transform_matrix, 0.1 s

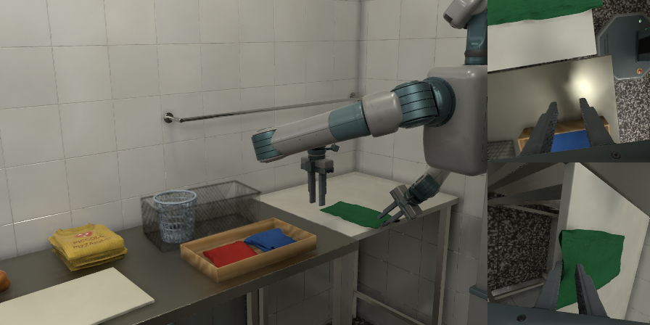R 467 -118 23, 71 5 -71, 70 4 71, 23. L 549 156 134, -3 0 -100, -100 -6 3, 40. Base. Camera -767 1295 710, 83 -51 -24, -53 -85 -2
right matrix: -0.063 0.704 0.707 0.467 0.998 0.044 0.046 -0.118 0.001 0.709 -0.706 0.023; gripper: 0.023
left matrix: 0.059 -0.998 -0.035 0.549 -0.998 -0.059 -0.002 0.156 0.000 0.035 -0.999 0.134; gripper: 0.040
base: 0.000 0.000 0.000

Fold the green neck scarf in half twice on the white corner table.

right matrix: -0.063 0.704 0.708 0.463 0.998 0.044 0.046 -0.118 0.001 0.709 -0.705 0.019; gripper: 0.014
left matrix: 0.059 -0.998 -0.034 0.549 -0.998 -0.059 -0.002 0.156 0.000 0.035 -0.999 0.134
